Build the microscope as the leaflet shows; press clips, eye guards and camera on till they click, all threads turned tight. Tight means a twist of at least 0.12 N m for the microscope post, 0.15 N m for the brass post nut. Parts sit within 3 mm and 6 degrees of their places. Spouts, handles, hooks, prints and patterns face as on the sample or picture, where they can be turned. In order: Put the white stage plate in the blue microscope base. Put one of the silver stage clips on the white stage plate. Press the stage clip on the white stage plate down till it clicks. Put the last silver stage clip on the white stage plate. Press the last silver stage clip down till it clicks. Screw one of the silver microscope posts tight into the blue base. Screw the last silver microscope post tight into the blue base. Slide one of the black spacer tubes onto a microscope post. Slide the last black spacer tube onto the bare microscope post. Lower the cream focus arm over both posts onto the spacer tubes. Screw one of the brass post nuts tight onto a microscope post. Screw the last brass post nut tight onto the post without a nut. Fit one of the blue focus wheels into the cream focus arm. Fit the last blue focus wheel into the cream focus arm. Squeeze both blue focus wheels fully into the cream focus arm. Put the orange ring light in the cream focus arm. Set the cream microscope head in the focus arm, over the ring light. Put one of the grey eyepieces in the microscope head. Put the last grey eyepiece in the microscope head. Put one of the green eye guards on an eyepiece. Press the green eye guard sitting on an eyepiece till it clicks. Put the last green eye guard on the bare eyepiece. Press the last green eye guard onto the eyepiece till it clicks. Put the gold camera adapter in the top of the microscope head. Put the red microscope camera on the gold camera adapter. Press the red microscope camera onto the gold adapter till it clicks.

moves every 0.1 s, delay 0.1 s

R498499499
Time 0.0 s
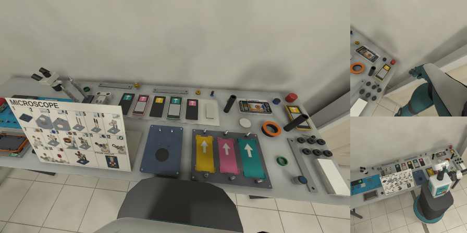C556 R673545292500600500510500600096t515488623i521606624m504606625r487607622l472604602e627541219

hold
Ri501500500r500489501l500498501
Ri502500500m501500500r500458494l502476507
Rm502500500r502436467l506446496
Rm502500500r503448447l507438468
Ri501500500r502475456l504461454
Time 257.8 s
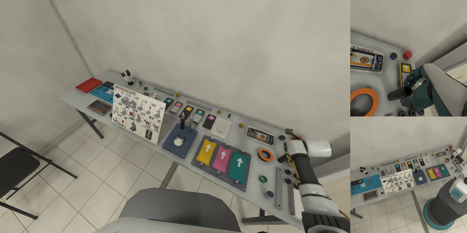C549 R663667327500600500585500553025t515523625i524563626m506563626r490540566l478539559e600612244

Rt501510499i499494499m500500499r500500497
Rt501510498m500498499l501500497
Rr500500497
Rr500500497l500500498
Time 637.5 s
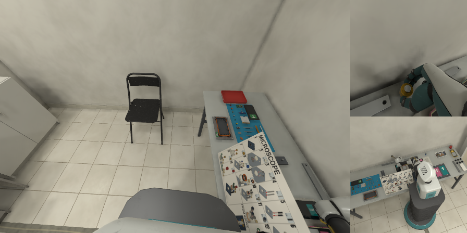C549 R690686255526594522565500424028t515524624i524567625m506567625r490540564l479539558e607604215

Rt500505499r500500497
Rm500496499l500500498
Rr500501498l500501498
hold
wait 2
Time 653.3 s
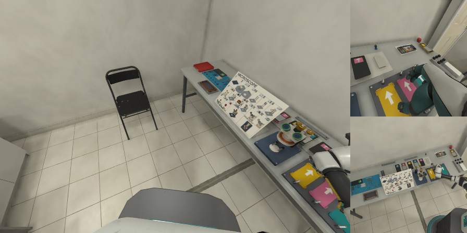C549 R687655295519594528583500444058t515510625i523583626m507584625r490541566l478539559e612600228

R511516474500514500500
R507511481500510500500
R503504490500506500500
hold
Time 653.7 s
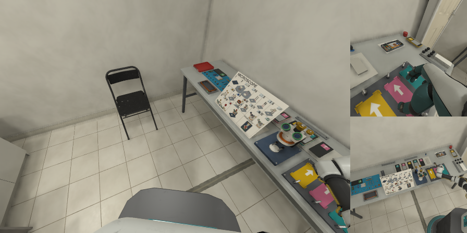C549 R692662286523594525572501430058t515510625i523583626m507584625r490541566l478539559e611601229

hold
R499498500
hold
hold
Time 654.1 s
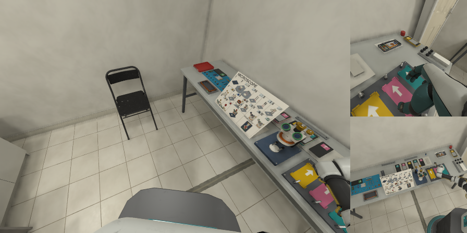C549 R692662285523594525571501429058t515510625i523583626m507584625r490541566l478539559e611601229

B500497500
B499493499
B498489498
B498486498
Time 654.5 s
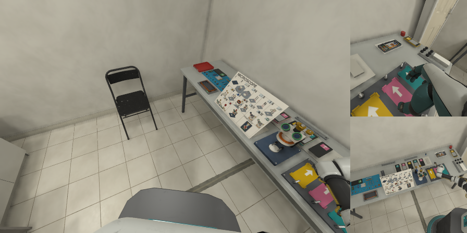C549 R693662285524594524571500430058t515510625i523583626m507584625r490541566l478539559e612602229

B498483498
B497479498
B497476497
B497473496
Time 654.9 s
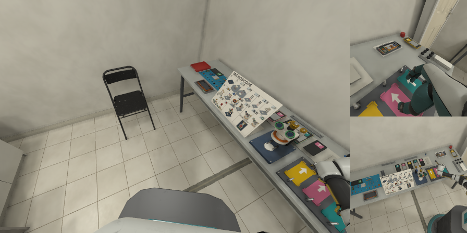C549 R693662285523594524571501430058t515510625i523583626m507584625r490541566l478539559e613602229

B496470496
B495467496
B495465496
B495462495
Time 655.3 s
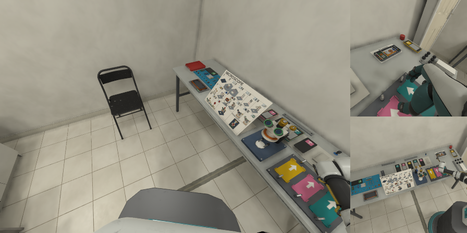C549 R692662285523594524571501430058t515510625i523583626m507584625r490541566l478539559e613602229

B495460495
B494458494
B494457494
B494455494
